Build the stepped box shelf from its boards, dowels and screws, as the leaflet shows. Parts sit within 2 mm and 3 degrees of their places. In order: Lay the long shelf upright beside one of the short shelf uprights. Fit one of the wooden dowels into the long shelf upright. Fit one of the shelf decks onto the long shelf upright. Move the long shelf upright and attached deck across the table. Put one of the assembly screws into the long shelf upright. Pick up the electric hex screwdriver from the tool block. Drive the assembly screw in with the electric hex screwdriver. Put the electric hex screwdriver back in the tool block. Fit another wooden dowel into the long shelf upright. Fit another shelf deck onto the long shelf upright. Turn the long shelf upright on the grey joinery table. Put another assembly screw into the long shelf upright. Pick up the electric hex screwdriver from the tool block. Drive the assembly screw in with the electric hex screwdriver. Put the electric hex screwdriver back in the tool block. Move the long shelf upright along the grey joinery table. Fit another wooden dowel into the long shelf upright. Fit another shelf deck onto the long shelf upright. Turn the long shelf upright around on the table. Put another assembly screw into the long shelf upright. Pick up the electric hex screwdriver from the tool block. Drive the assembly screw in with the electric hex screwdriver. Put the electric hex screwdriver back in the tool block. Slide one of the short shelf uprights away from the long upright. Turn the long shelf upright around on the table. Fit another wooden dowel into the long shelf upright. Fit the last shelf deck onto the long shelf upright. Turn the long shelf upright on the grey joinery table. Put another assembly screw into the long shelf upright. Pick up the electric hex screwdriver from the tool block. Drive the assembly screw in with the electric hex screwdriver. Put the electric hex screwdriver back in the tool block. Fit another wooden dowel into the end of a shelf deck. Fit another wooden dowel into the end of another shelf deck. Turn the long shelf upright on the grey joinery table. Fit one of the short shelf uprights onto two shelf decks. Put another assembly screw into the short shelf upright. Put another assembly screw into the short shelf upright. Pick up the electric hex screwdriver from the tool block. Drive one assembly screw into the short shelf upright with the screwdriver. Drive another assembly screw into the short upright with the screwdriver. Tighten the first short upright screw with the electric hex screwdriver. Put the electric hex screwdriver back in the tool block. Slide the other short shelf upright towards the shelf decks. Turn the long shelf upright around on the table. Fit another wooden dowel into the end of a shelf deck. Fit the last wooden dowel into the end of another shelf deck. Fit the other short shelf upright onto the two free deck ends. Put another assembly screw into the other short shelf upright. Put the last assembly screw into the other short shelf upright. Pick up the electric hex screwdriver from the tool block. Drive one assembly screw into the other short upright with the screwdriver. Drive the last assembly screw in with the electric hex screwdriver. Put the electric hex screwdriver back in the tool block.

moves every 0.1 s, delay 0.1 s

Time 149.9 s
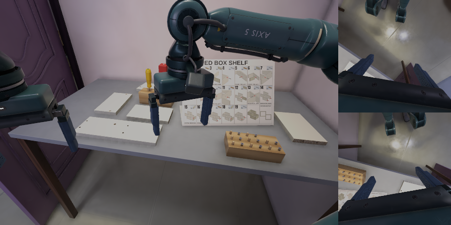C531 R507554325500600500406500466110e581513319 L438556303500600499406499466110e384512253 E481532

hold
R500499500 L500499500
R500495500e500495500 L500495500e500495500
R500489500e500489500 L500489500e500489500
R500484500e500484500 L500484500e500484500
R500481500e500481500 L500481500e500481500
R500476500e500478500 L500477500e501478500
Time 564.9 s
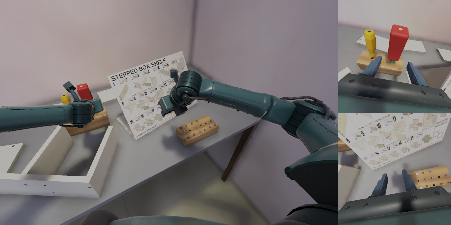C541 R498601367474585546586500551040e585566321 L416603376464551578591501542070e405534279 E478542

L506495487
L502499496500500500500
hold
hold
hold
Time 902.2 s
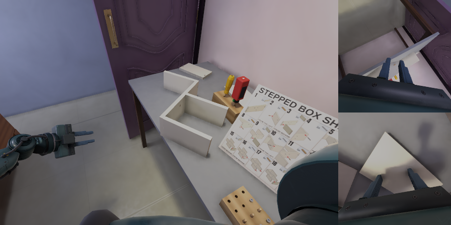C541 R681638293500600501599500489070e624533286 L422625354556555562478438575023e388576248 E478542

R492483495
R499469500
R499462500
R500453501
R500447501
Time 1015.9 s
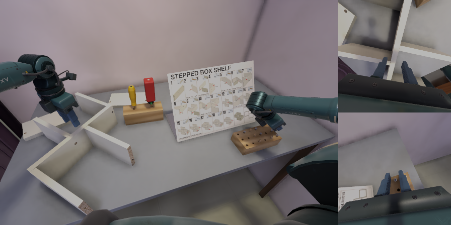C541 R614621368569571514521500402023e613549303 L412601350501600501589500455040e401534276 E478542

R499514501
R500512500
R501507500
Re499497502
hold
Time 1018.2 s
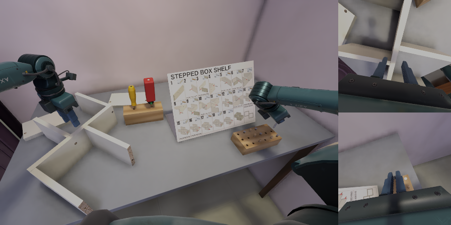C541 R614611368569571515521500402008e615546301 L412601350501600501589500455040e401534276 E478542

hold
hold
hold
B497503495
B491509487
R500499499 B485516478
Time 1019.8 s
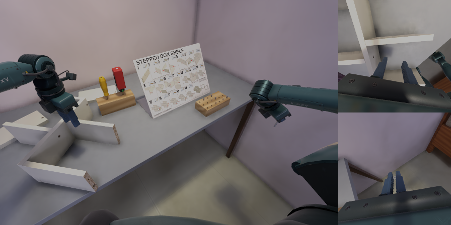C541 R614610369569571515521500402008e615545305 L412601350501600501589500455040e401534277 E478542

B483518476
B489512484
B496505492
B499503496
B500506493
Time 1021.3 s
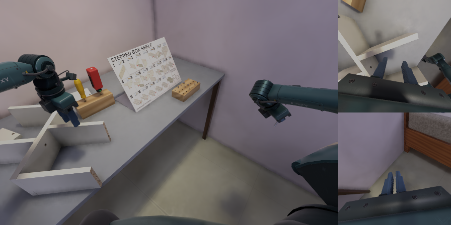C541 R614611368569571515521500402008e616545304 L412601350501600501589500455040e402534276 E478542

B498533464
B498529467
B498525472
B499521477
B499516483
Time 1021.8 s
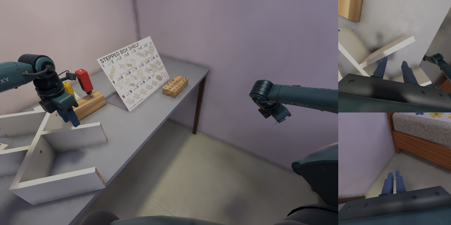C541 R614611368569571515521500402008e616545302 L412601350501600501589500455040e401534276 E478542

B499510488
B499505494
hold
hold
R484500499500499503500 L485497492499507502500
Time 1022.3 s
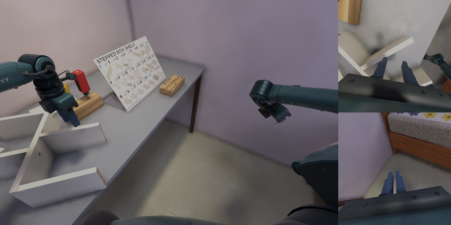C541 R614611368569571515521500402008e615545301 L412601350501600501589500455040e401534276 E478542

R467500497501497507500 L470493484497514503500
R452500495502496510500 L455492477496520504500
R443501494501495512500 L448493473496524506500
R439501494501495513500 L444496470496526507500
R439501495502495513500 L443500470495526506500
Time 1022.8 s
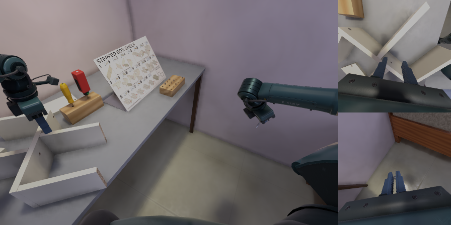C541 R592611366556581521527506404008e614546303 L392598339492600496570503428040e392531269 E478542

R439501495502494513500 L444504471495526506500
R438502495501494514500 L447507473495525506500
R438501494501495514500e484505516 L456508478496521505500
R438501494502495513500e484504516 L468508484497515504500
R439501495502494513500 L483505491498508503500
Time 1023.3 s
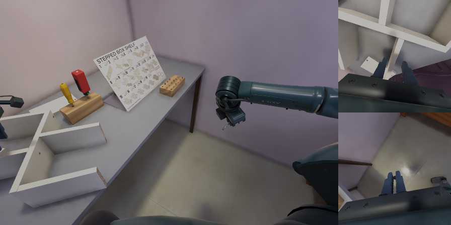C541 R558611363532591528534516407008e607550310 L365601325481598494532501405040e381531256 E478542

R439502495502494514500
R438502494502495514500
R438502494502495513500
R438502494502494513500
R438502494502494514500
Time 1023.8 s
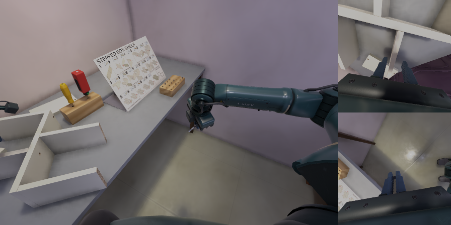C541 R528612360508594533538527411008e595555319 L362601323478597494528500404040e380532254 E478542

R438501494502495514500e472510513
R438501494502495513500
R438501494502494513500
R439502493502494514500
R439502494502494514500
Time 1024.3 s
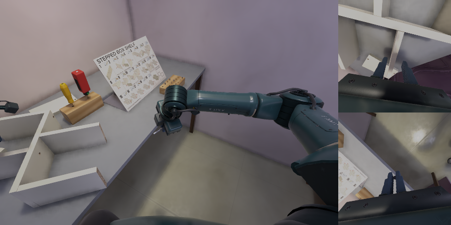C541 R491613355479591535538541417008e579562325 L362601323478597494528500404040e380532254 E478542

R438502494502495513500e467513504
R438502493502495513500e465512503
R439502493503494514500e466513500
R439503493503494514500e466515497
R439503494502494514500e464514495
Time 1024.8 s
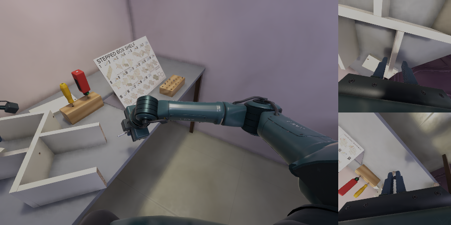C541 R457614351454582535535553422008e560570327 L362601323478597494528500404040e380532254 E478542

R439502494502495513500e462513493
R439502494502495513500e461512491
R440503493502495514500e461511489
R440503493503494514500e460510486
R441503493503494513500e458507483
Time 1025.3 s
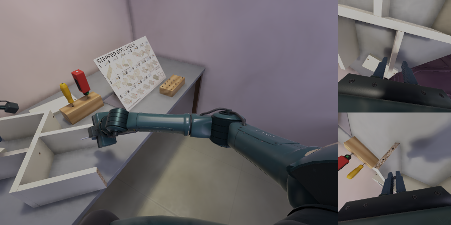C541 R424615347432566531528563427008e539576322 L362601323478597494528500404040e380532254 E478542

R443504493502495512500e457504481
R454503495502496510500e463501483
R467502497502497508500e473499487
R484501499
R496501501
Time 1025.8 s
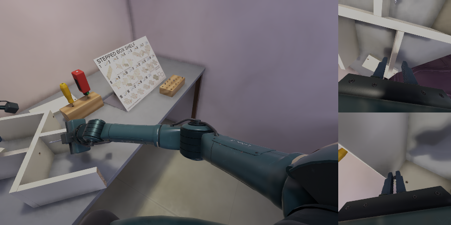C541 R399616344419551527521569431008e518578314 L362601323478597494528500404040e380531254 E478542

hold
hold
hold
R500500500
hold
R500500500
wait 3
L500513500
L499526501
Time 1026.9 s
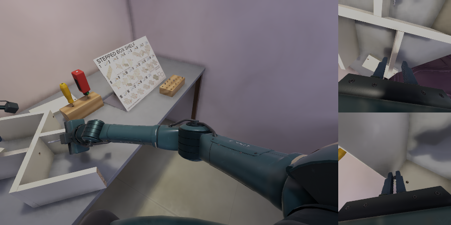C541 R399616344419551527521570431008e517578313 L362601323478597494528500404040e380532254 E478542

L499535501
L500537500e504515509
L501535499
L500528500
L500516500
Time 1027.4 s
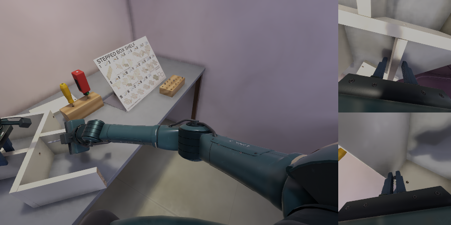C541 R399616344419551527521570431008e517578313 L362617323478597493528500404040e382539257 E478542

L500505500
hold
hold
L500500500500500500460
hold
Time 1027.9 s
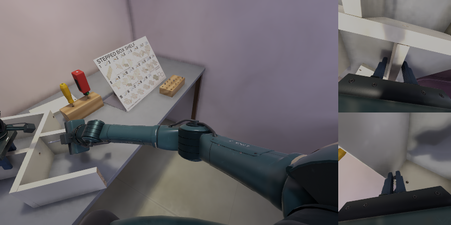C541 R399616344419551527521570431008e517578313 L362623323478597494528500404039e382542258 E478542

hold
hold
hold
hold
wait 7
R499504492500500501500
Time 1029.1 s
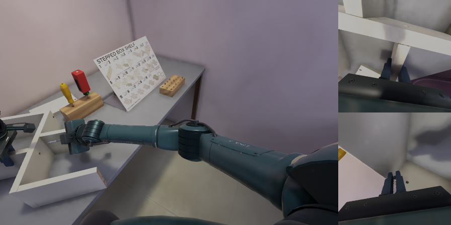C541 R399616344419551527521570431008e517578313 L362623323478597494528500404018e382541258 E478542

R498509484
R497510481500499501500
R496508483500499501500
R493505488e495509489
R491502493e491505490
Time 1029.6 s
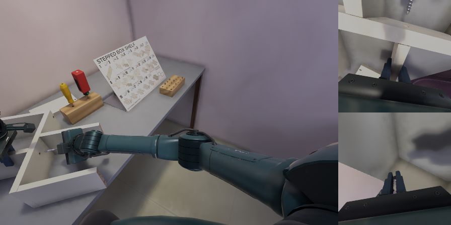C541 R397620336418550526520570431008e517583309 L362623323478597494528500404018e382541257 E478542

R492501497e491501493
R493499498
R496500499
hold
hold
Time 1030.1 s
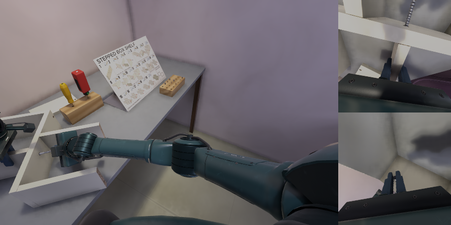C541 R394621335418550526520570431008e513583306 L362623323478597494528500404018e382541257 E478542

R498500499 L501500500
R495500499
R494499498
R494499498 L502500500
R494499498500500501500
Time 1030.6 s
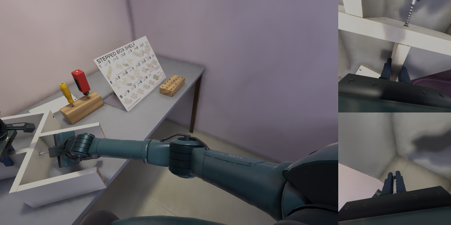C541 R392621334418550526521570431008e511583305 L362623323478597494528500404018e382541258 E478542

R494500498
R494500498 L503500501
R495500499
R497500499
R498499499
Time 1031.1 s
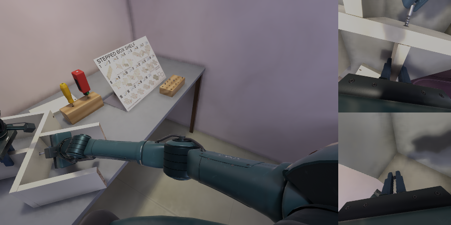C541 R390621334417550526520570431008e508581303 L362623323478597494529500404018e383541258 E478542

hold
hold
R499499499 L502500500
R500499500500500500515 L501500500499500500522
L500500500
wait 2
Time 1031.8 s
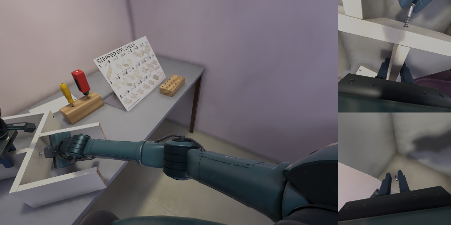C541 R389620334418550527520570432019e508581303 L363623323478597493528499404028e383542258 E478542

hold
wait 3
R501500500 L500498500
R508497502 L500487500
R515493504 L500474500
R518486505 L500463500
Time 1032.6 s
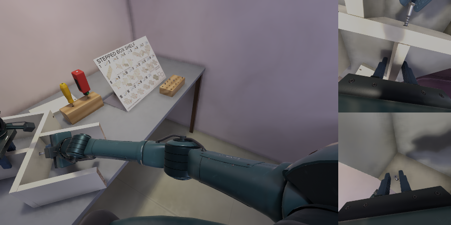C541 R390620334418550526520570431023e510582304 L362622323478597493529499404040e382540258 E478542

R517480505e521499516 L500458500
R513480504 L500463500
R509485503 L500473500500500500500
R504492502 L500487500
R501497501 L500496500
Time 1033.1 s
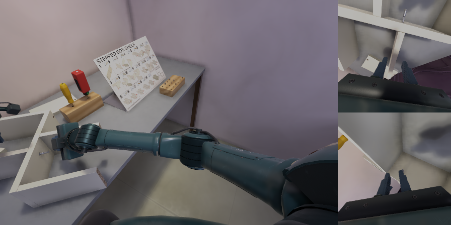C541 R399611336418550527520570431023e519583310 L362602323478597493529500404040e380532254 E478542

R500499500 L500500500
hold
hold
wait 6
R514494496505496498500
R531488493511491496500
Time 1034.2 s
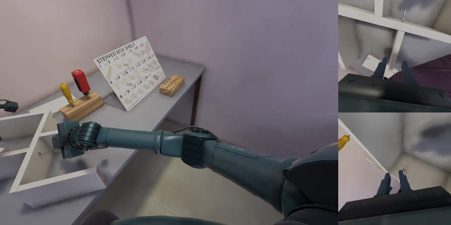C541 R399610337418550527520570431023e519582311 L362601323478597493529500404040e380531254 E478542

R546484491516487494500e548493525
R553481488519485493500e555485527
R557482486520484493500e558480524
R559484486520483493500e558477519
R560488487521482492500e558473515
